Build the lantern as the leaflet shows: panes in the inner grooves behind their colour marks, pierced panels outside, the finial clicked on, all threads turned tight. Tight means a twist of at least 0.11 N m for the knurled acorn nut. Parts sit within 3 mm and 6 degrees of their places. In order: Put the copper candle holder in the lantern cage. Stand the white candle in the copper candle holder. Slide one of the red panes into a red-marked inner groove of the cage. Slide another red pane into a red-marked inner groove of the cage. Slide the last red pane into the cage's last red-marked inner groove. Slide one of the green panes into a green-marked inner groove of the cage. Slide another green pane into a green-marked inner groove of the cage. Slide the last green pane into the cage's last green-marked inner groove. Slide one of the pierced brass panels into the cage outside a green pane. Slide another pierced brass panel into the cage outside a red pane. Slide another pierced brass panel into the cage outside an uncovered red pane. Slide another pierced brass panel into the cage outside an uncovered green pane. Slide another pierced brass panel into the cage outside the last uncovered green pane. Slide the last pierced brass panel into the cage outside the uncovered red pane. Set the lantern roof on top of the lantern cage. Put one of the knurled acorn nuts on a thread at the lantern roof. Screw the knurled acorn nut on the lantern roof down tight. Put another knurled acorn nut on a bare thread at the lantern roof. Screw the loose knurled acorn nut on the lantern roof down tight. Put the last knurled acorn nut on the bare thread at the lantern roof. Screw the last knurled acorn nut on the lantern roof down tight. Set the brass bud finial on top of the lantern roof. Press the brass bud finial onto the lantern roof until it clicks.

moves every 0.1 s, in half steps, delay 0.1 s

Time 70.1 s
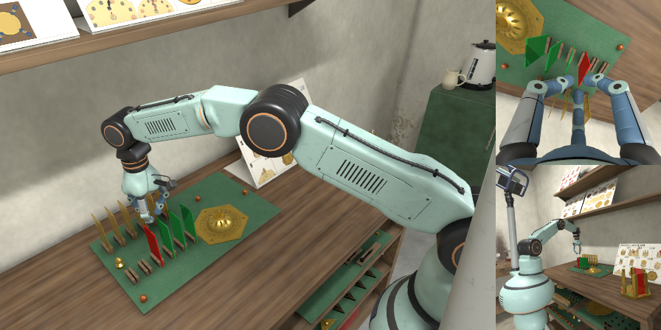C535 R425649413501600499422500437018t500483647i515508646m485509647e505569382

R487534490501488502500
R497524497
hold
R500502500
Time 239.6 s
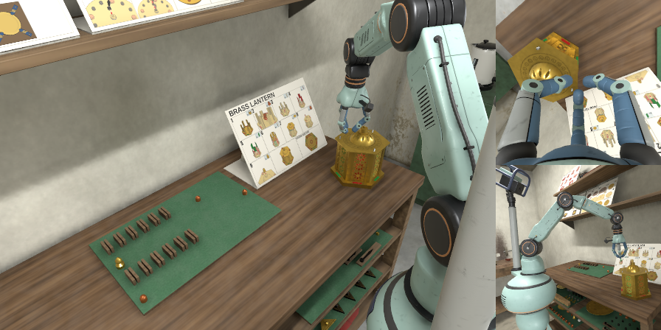C535 R569639495500600502403499525019t500480645i515508644m486508644e576539417

R415520435498496501500t500498502i505503503m495503503
R415520435t500496502
R415520435498496501500
R415522435
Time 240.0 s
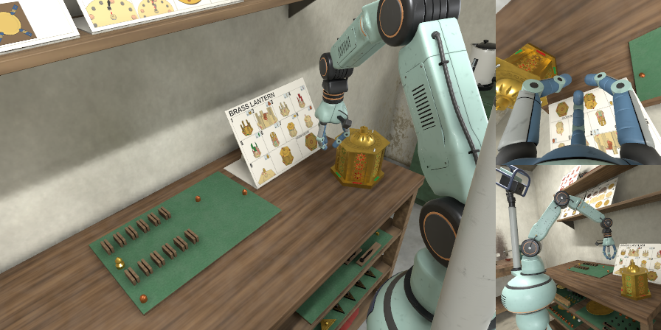C535 R551643481500600502403499523025t500479646i518510646m483510647e568534409

R415522435500496500500m499500500
R415520435
R415520435499496503500
R415522435499496503500
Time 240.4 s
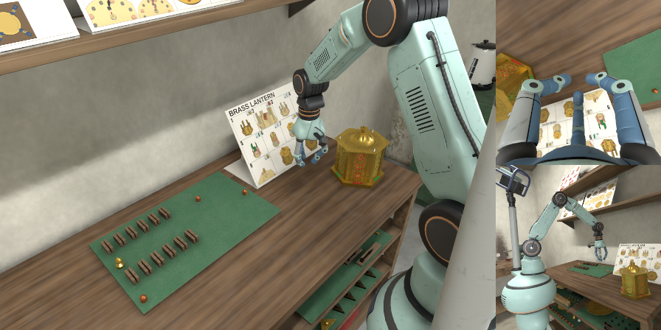C535 R531648466500600502402500520027t500479647i519511647m482511647e560531403

R415522437498496501500
R413520436498496501500
R413520436
R415522435498496501500
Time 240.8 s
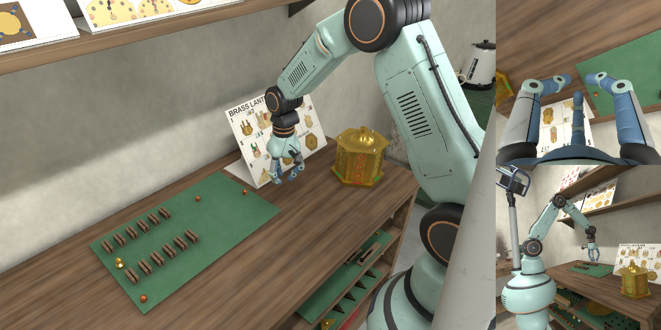C535 R512653452500600501402500517027t500479647i519511647m482511647e551532399

R415522435
R415522437499496503500
R415520437499496503500
R415520435498496501500
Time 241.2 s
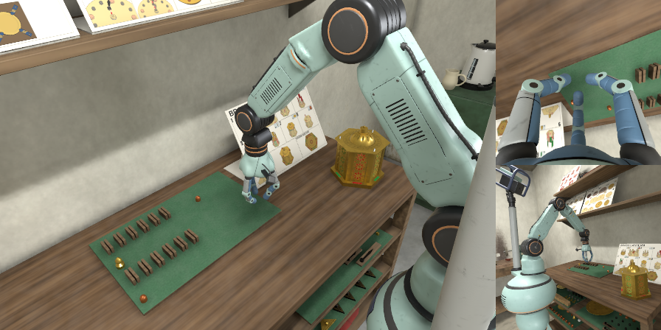C535 R494658438500600501401500515027t500479647i519511647m482511647e541534394

R413522436500496500500
R413522436501496502500
R415522435499496503500
R415522437
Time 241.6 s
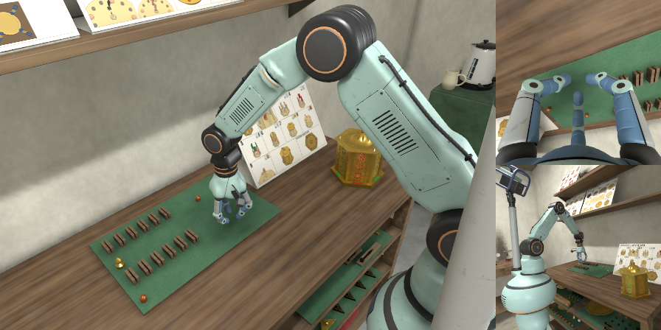C535 R474662423500600501401500512027t500479647i519511647m482511647e530539390

R413522436498496501500
R413522436
R415522435499496503500
R415520435
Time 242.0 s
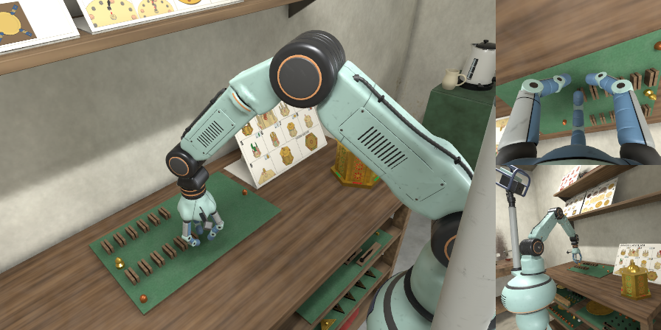C535 R455667409501600500400501510027t500479647i519511647m482511647e518547384

R415520437501496502500
R415522435
R413522436498496501500
R413522436
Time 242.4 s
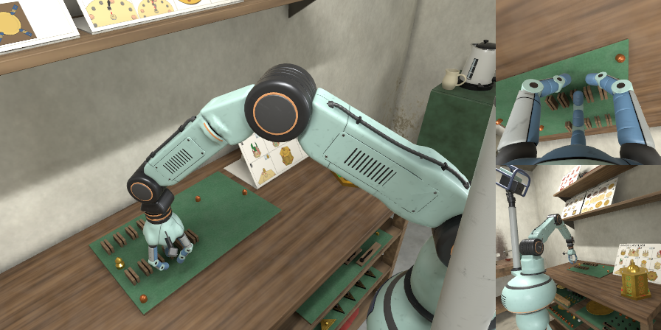C535 R437672394500600500400500507027t500479647i519511647m482511647e508558377

R421528441499498503500
R438538453501496502500
R458542468
R478538486
